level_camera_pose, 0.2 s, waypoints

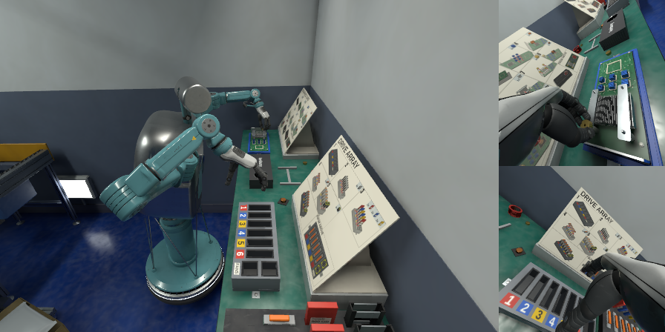R -25 460 654, 0 100 0, 98 0 -19, 96, tips 15 -12 123, 21 106 124, 4 106 125. L 78 639 1549, 0 100 0, -65 0 76, 13, tips 17 -32 124, 24 -60 125, 6 -61 125. Base. Camera 701, -1 52 86, 100 3 0
R494615414500600500598500481096t500500500i500500500m500500500 L519660637500600500435500576013t500500500i500500500m500500500 B500500500

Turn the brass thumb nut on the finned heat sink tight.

L520660637500600500442500582000t497488496i498505499m500505498 B500499500
